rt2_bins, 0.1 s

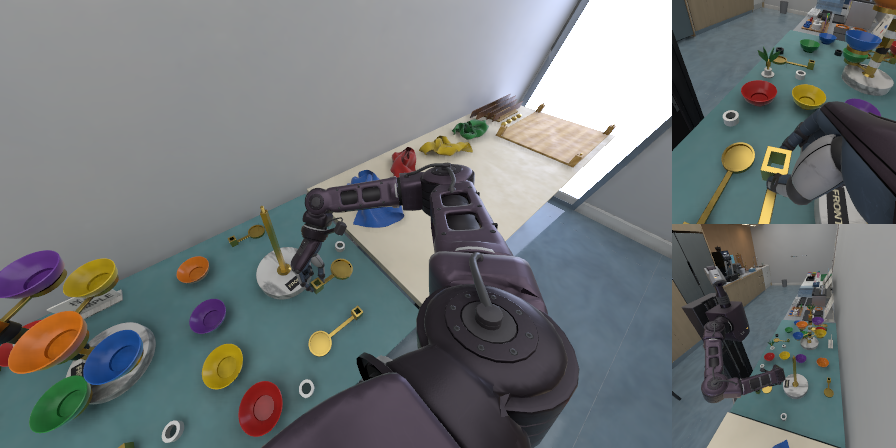R 339 -157 136, -53 -3 -85, 5 100 -7, 9, tips 9 24 104, 13 54 105, 6 38 53, -8 35 47, -18 35 43. Base. Head -37 49. Camera 113 -50 651, 52 -39 -76, -60 -80 0

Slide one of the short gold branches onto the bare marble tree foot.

0 129 131 149 128 128 123 255 128 128 128 128 128 128 128 128 128 128 128 128 128 128 128 128 128 128 128 128
